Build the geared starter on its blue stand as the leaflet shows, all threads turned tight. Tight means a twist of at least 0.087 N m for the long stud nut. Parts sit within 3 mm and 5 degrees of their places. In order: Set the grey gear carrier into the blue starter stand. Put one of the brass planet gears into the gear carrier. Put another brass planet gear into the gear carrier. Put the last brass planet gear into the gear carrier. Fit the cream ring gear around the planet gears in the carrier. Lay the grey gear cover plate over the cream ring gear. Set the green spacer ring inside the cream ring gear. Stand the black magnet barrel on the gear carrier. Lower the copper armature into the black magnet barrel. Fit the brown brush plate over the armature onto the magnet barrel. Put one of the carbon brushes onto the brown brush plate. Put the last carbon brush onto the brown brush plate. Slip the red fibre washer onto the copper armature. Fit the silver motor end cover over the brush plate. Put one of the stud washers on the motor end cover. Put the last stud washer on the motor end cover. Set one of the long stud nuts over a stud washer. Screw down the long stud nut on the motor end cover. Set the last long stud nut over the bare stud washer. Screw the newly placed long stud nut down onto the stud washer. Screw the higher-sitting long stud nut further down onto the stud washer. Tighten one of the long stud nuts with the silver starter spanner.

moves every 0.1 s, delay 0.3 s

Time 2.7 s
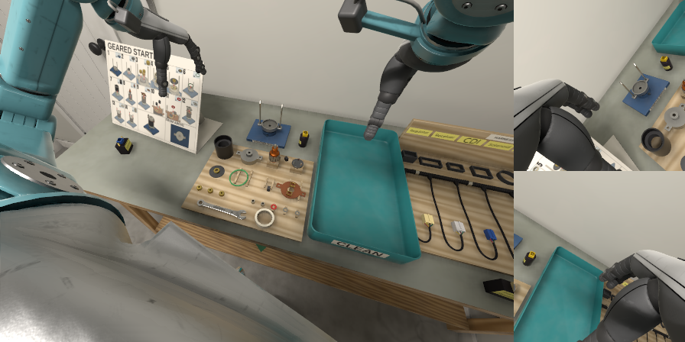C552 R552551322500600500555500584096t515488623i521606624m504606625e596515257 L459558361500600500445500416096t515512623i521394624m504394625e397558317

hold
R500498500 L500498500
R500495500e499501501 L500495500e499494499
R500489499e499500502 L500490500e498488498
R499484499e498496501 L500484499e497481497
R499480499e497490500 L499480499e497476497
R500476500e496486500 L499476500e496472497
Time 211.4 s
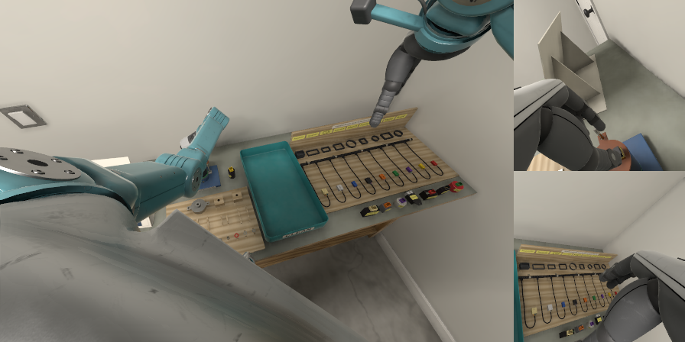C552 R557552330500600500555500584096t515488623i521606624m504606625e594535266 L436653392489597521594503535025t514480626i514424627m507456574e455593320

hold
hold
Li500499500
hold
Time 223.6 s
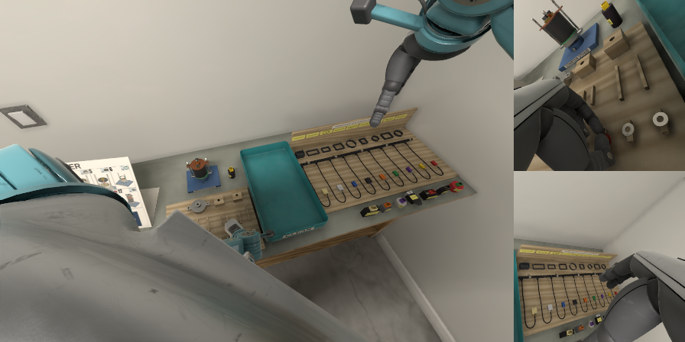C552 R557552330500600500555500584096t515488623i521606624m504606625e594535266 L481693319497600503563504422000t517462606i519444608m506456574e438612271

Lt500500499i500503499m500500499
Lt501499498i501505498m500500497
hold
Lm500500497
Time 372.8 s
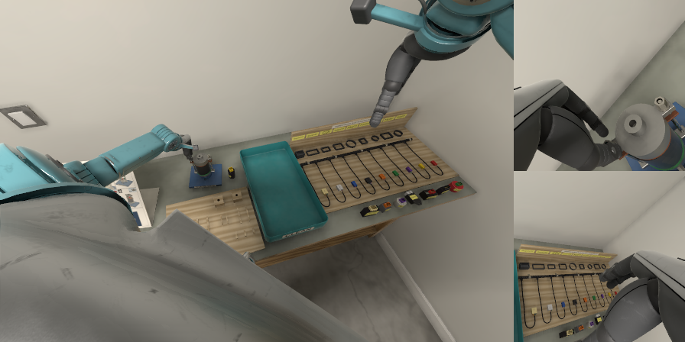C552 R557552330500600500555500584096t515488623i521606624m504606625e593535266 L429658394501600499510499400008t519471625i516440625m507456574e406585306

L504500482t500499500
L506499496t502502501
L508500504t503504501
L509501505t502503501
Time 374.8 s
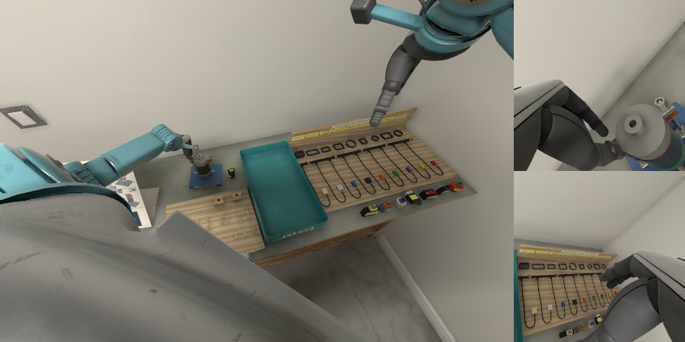C552 R557552330500600500555500584096t515488623i521606624m504606625e593535266 L429658394501600499510499400008t519472625i516440625m507456574e406586306

L505500482t501499500
L507499497t503501500
L508500505
L509500505t502501500i500501500
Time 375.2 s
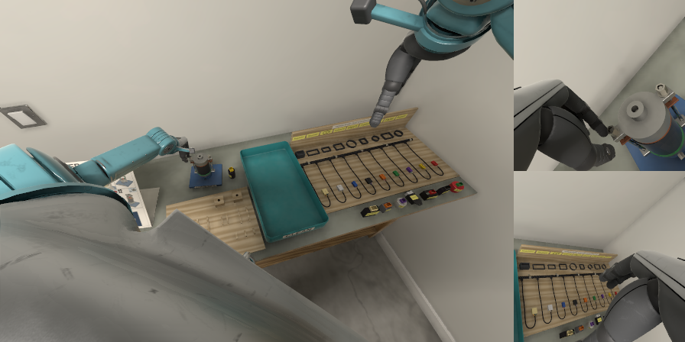C552 R557552330500600500555500584096t515488623i521606624m504606625e594535266 L427658389500600500510500400003t512466624i516440625m507456574e403584302

L510500502
L510500499
L510500495i500504499
L508501496i501505499
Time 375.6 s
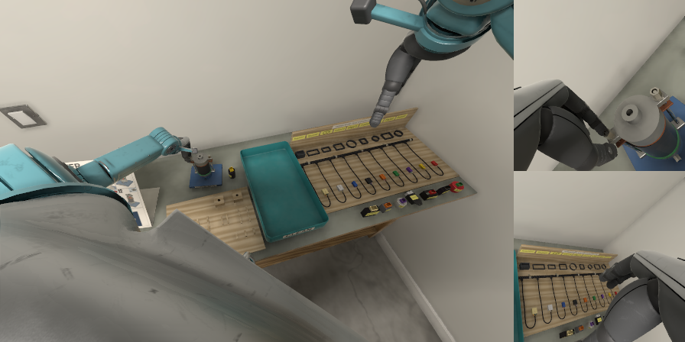C552 R557552330500600500555500584096t515488623i521606624m504606625e594535266 L430658390500600500510500400005t515467624i515437626m507456574e404585302

L503501510i501505499
L499500523
L496499518
L495500504i499499500
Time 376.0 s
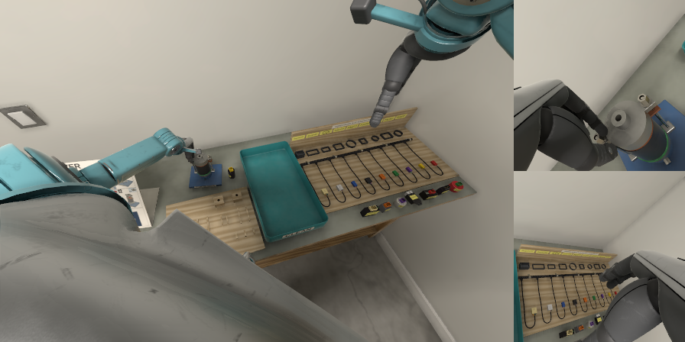C552 R557552330500600500555500584096t515488623i521606624m504606625e594535266 L433658389500600500510500400004t515467624i515439625m507456574e405587302

L493500496
L492500495
L490500498t497500500i500499500
L490500501t495500500
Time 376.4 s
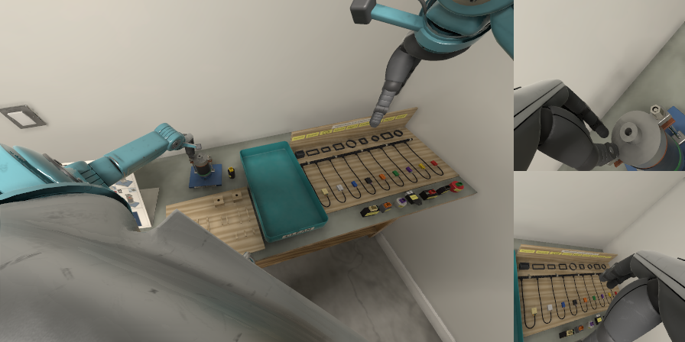C552 R557552330500600500555500584096t515488623i521606624m504606625e593535266 L432658394500600500510500400004t517467624i516441625m507456574e407586306

L488500504t493500500
L487500504t491498500
L489497501t490494499
L495493496t493491498
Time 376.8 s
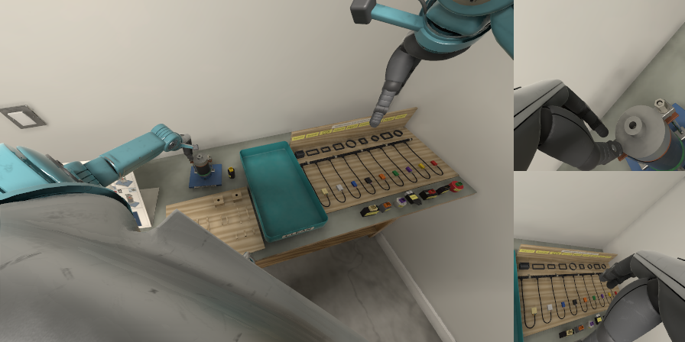C552 R557552330500600500555500584096t515488623i521606624m504606625e593535266 L429657394501600500510499400007t521470625i516440625m507456574e406586305

L505490492t500497499
L510487492t503500500e492493498
L508490495e495495500
hold
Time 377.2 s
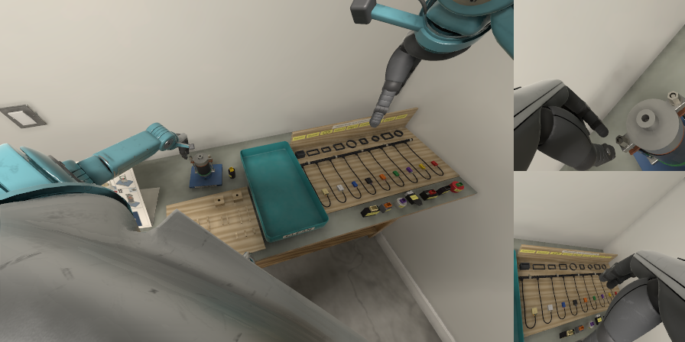C552 R557552330500600500555500584096t515488623i521606624m504606625e594535266 L427656393500600500510500400003t511466624i516440625m507456574e404584305

Lt501501500
hold
L500500500
L498502500
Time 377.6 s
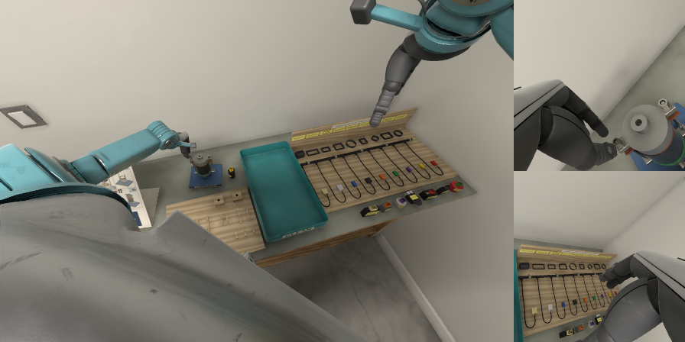C552 R557552330500600500555500584096t515488623i521606624m504606625e594535266 L429653391500600500510500400003t514466624i516440625m507456574e402582304

L493505500
L492508498
L496510496
L500510493
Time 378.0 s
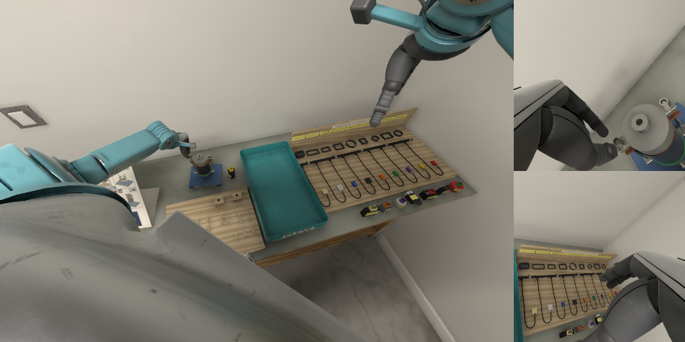C552 R557552330500600500555500584096t515488623i521606624m504606625e593535266 L428653392500600500510500400004t515467624i516440625m507456574e402582304

L502507490
L503503493
L505501500
L507500505
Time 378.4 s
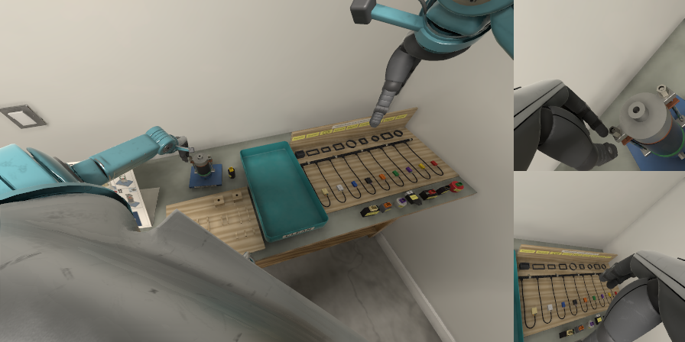C552 R557552330500600500555500584096t515488623i521606624m504606625e594535266 L427657389500600500510500400004t515467624i516440625m507456574e402584303

L508500505
L510500503
L511500500i500501500
L511500497
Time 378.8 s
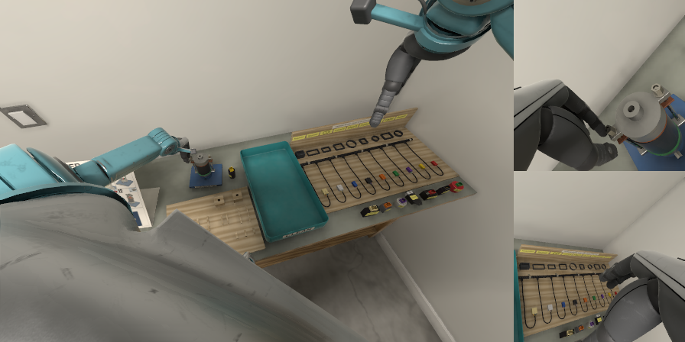C552 R557552330500600500555500584096t515488623i521606624m504606625e594535266 L429658389500600500510500400004t515467624i515439625m507456574e403584302

L509500495i501504500
L506500502i501506499
L500500518
L497500522i500501499
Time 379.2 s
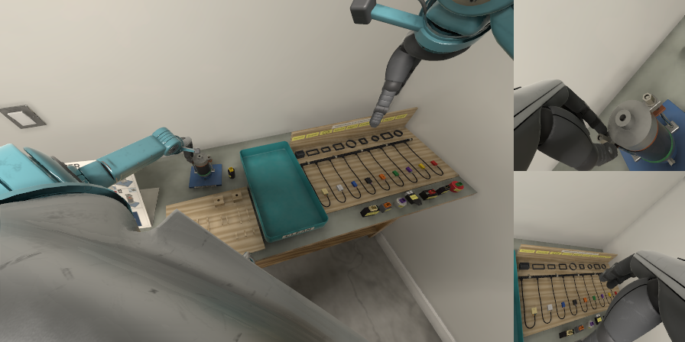C552 R557552330500600500555500584096t515488623i521606624m504606625e593535266 L432657389500600500510500400005t515467624i515437626m507456574e404586302

L495500511i500499500
L494500499
L492499495t499498500
L491500497
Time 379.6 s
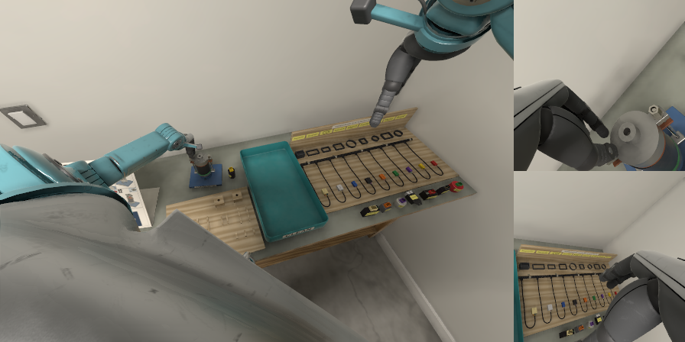C552 R557552330500600500555500584096t515488623i521606624m504606625e594535266 L432658395500600499510499400004t515468624i516441625m507456574e408586306

L490501500t496499500
L489501502t494499499
L487500504t491499499
L487499502t489497499
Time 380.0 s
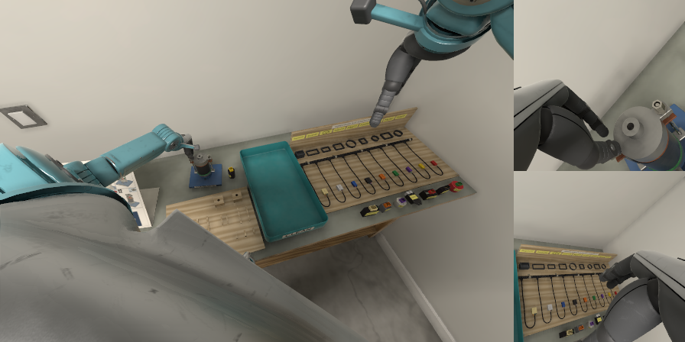C552 R557552330500600500555500584096t515488623i521606624m504606625e593535266 L430657394501600500510500400004t520467625i516440625m507456574e406586306

L488496497t487495499
L493491494t486492498
L505488493t495494498
L509489494t502499500
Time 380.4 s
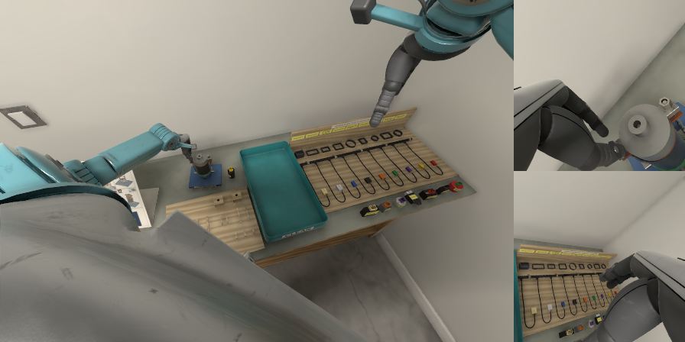C552 R557552330500600500555500584096t515488623i521606624m504606625e593535266 L428657394501600499510499400010t520473626i516440625m507456574e405585306

L506493497t505501500
hold
Lt503501500
hold
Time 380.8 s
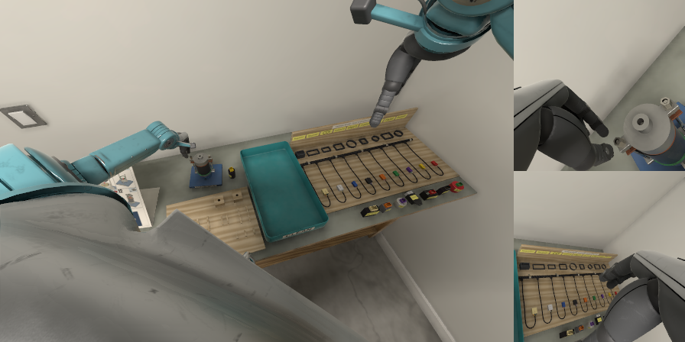C552 R557552330500600500555500584096t515488623i521606624m504606625e593535266 L429653392500600500510500400002t511465624i516440625m507456574e402583304

Li499499500
L501500500t500505502i499493502
Lt499519503i498478503
Lt500534501i499464500
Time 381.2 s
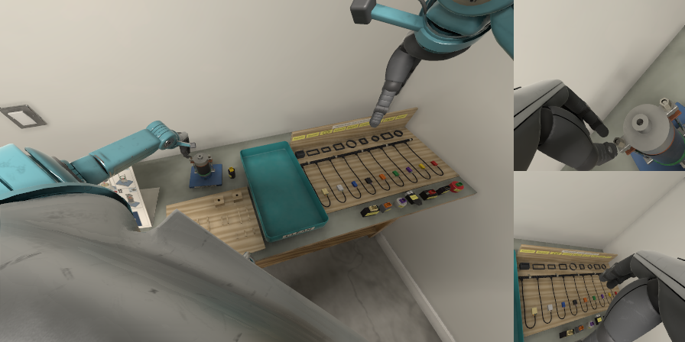C552 R557552330500600500555500584096t515488623i521606624m504606625e594535266 L429653392500600500510500400003t515466624i516440625m507456574e402583304

Lt500539498i500463497
Lt500530496i501474495
Lt500516497
Li501496499
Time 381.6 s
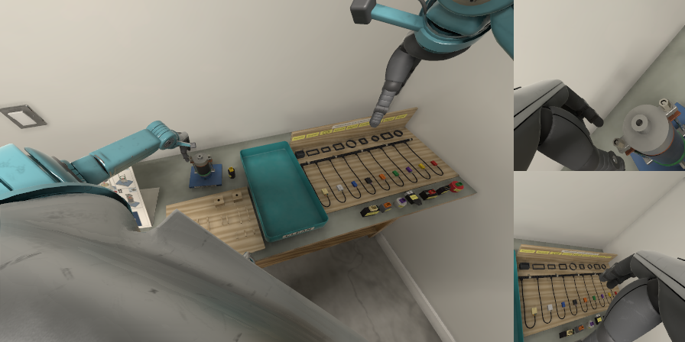C552 R557552330500600500555500584096t515488623i521606624m504606625e594535266 L429653392500600500510500400039t515489627i514413628m507456574e402583304

hold
hold
L501492495t501498501i500508502
L503487488499499500500t500492501i499511501
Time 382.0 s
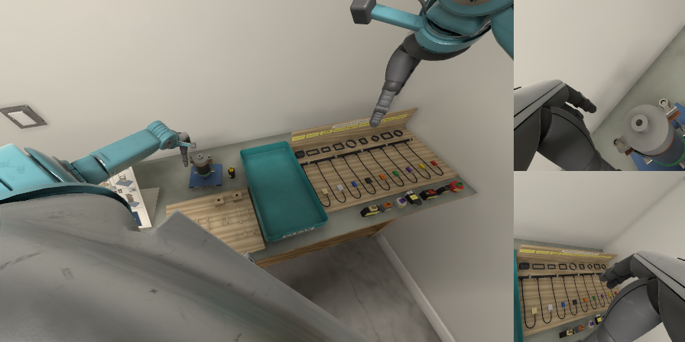C552 R557552330500600500555500584096t515488623i521606624m504606625e594535266 L429653392500600500510500400071t515512623i515394623m507456574e402583304

L506495475t500489501i500511501
L507508465500498500500t500487501i500511496e489502478
L508516459500498500500i500513488e491507473
L509516459500498500500i501514483e494510471
